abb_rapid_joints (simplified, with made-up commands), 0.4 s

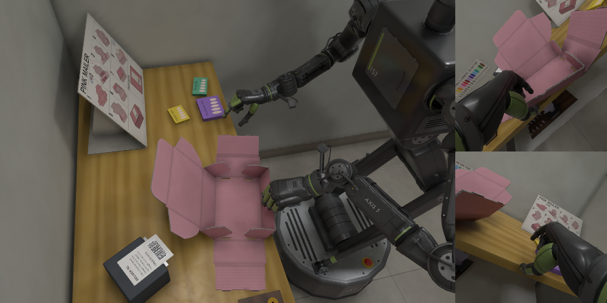R joints -20 36 -16 117 -40 -21 79, 434 -222 804, 63 20 -75, 77 -3 64, 41, tips 15 8 125, 15 85 125, 6 43 74, -10 40 66, -22 40 59. L joints 38 54 -73 130 5 -66 70, 413 147 825, 21 -4 -98, -95 23 -21, 17, tips 15 -24 124, 15 -69 125, 6 -44 74, -10 -40 66, -21 -39 59. Torso joints 413. Base. Camera 688 620 1680, -17 -62 -77, -97 23 4
T_ROB_R: MoveAbsJ [-19.6,35.7,-15.7,117.0,-39.7,-20.5,78.5], v10, fine, tool0;
T_ROB_R: g_MoveTo 41.3;
T_ROB_R: Set_thumb [14.9,8.1,124.6];
T_ROB_R: Set_index [15.2,85.2,125.4];
T_ROB_R: Set_middle [6.4,43.5,74.3];
T_ROB_R: Set_ring [-10.4,39.8,65.7];
T_ROB_R: Set_little [-21.7,39.6,59.0];
T_ROB_L: MoveAbsJ [38.3,54.2,-73.3,129.7,5.3,-65.5,69.6], v10, fine, tool0;
T_ROB_L: g_MoveTo 17.2;
T_ROB_L: Set_thumb [14.7,-24.2,124.3];
T_ROB_L: Set_index [15.2,-69.1,125.2];
T_ROB_L: Set_middle [6.4,-43.6,74.1];
T_ROB_L: Set_ring [-9.8,-40.4,65.7];
T_ROB_L: Set_little [-21.5,-39.1,59.3];
Set_torso [413.1];
Set_base [0.0,0.0,0.0];

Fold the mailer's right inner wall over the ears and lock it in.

T_ROB_R: MoveAbsJ [-19.6,35.7,-15.7,117.1,-39.6,-20.6,78.5], v10, fine, tool0;
T_ROB_R: g_MoveTo 41.6;
T_ROB_R: Set_thumb [14.8,8.2,124.6];
T_ROB_R: Set_index [15.2,84.9,125.4];
T_ROB_R: Set_middle [6.4,43.5,74.4];
T_ROB_R: Set_ring [-10.4,39.8,65.8];
T_ROB_R: Set_little [-21.4,39.6,59.1];
T_ROB_L: MoveAbsJ [38.3,52.8,-75.3,125.9,3.1,-63.0,71.0], v60, fine, tool0;
T_ROB_L: g_MoveTo 17.1;
T_ROB_L: Set_thumb [14.7,-24.3,124.3];
T_ROB_L: Set_index [14.5,-69.5,125.0];
T_ROB_L: Set_middle [6.4,-43.6,74.2];
T_ROB_L: Set_little [-21.2,-39.1,59.4];
